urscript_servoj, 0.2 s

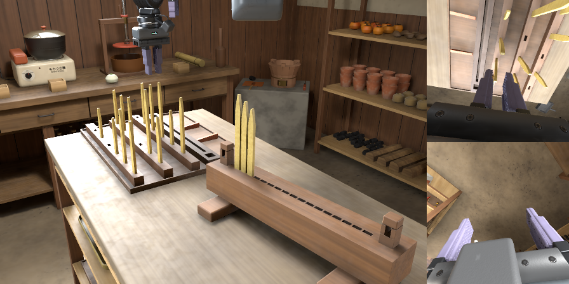R joints -20 121 19 116 -73 24 130, 397 -431 1193, 0 0 -100, 0 -100 0, 94. L joints 8 109 -16 130 -73 10 75, 304 452 1115, -1 0 -100, 80 60 0, 20. Torso joints 692. Base. Camera 20 1610 1376, 9 -92 -39, -100 -9 -1
servoj([-0.3424, 2.1071, 0.3247, 2.0249, -1.2779, 0.4177, 2.2669]) # right
rq_move(0) # right
servoj([0.1366, 1.9055, -0.2731, 2.2688, -1.2656, 0.1727, 1.3017]) # left
rq_move(201) # left
set_torso([0.692])
set_base([0.000, 0.000, 0.0000])

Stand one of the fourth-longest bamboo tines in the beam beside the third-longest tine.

servoj([-0.3420, 2.1051, 0.3238, 2.0256, -1.2773, 0.4169, 2.2666]) # right
servoj([-0.0958, 1.8924, -0.0810, 2.2562, -1.2309, 0.1357, 1.3560]) # left
set_base([0.000, 0.000, 0.0002])
